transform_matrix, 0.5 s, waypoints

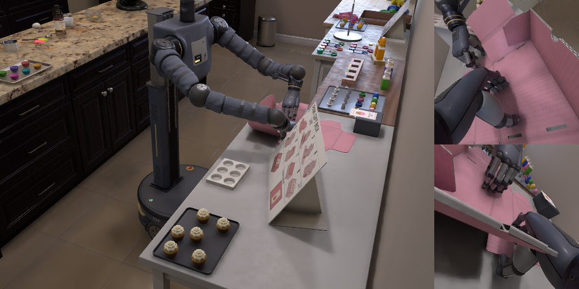R 669 -130 8, 8 17 -98, 16 97 18, 30, tips 15 15 108, 16 76 107, 6 43 74, -10 40 66, -21 39 60. L 574 47 17, 1 0 -100, -20 98 -1, 63, tips 15 -7 125, 21 -85 125, 4 -85 125, -12 -86 122, -28 -88 109. Base. Camera 1233 -1684 964, -44 74 -52, 85 53 3
right matrix: -0.984 0.158 0.080 0.669 0.170 0.971 0.169 -0.130 -0.051 0.180 -0.982 0.008; gripper: 0.030; thumb: 0.015 0.015 0.108; index: 0.016 0.076 0.107; middle: 0.006 0.043 0.074; ring: -0.010 0.040 0.066; little: -0.021 0.039 0.060
left matrix: -0.979 -0.202 0.012 0.574 -0.202 0.979 -0.003 0.047 -0.011 -0.005 -1.000 0.017; gripper: 0.063; thumb: 0.015 -0.007 0.125; index: 0.021 -0.085 0.125; middle: 0.004 -0.085 0.125; ring: -0.012 -0.086 0.122; little: -0.028 -0.088 0.109
base: 0.000 0.000 0.000

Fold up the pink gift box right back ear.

right matrix: -0.984 0.149 0.094 0.669 0.169 0.948 0.269 -0.110 -0.049 0.281 -0.958 0.042; gripper: 0.026; thumb: 0.017 0.019 0.105; index: 0.016 0.077 0.107; middle: 0.006 0.043 0.073; little: -0.021 0.039 0.059
left matrix: -0.978 -0.206 -0.002 0.571 -0.206 0.978 -0.005 0.049 0.003 -0.004 -1.000 0.002; gripper: 0.048; thumb: 0.020 -0.016 0.124; index: 0.020 -0.085 0.125; middle: 0.004 -0.083 0.126; ring: -0.012 -0.087 0.122
